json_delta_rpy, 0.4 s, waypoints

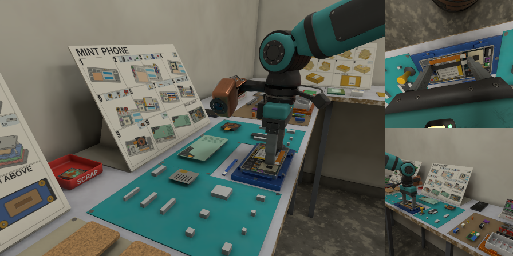R 499 -175 30, 0 0 -100, 0 100 0, 85. Camera 406 419 275, 44 -84 -31, -89 -46 0

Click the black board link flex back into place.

{"arm": {"position": {"x": -0.5, "y": -0.4, "z": -0.2}, "rotation": {"roll": 0.0, "pitch": 0.1, "yaw": 0.0}, "grip": 0.91}}
